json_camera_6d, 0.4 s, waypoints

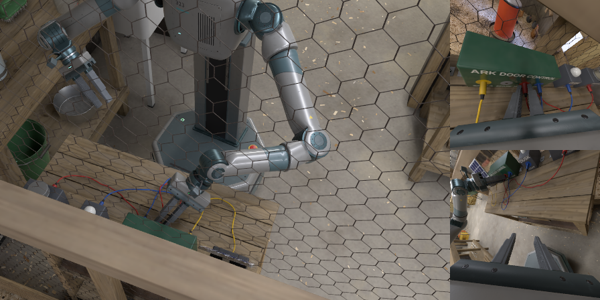R -415 -166 1661, 53 78 33, -74 23 63, 50. L -196 224 1484, -64 70 32, -77 -57 -28, 15. Base. Camera 1388, 4 -59 -81
{"right": {"position": [-0.415, -0.166, 1.661], "rotation": [-0.414, 0.578, -0.703, -0.741, 0.235, 0.629], "gripper": 0.050}, "left": {"position": [-0.196, 0.224, 1.484], "rotation": [0.019, 0.427, -0.904, -0.772, -0.568, -0.285], "gripper": 0.015}, "base": [0.000, 0.000, 0.000]}

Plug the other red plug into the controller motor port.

{"right": {"position": [-0.415, -0.165, 1.661], "rotation": [-0.414, 0.579, -0.703, -0.741, 0.234, 0.629], "gripper": 0.050}, "left": {"position": [-0.195, 0.220, 1.481], "rotation": [0.018, 0.427, -0.904, -0.772, -0.569, -0.284], "gripper": 0.026}, "base": [0.000, 0.000, 0.000]}
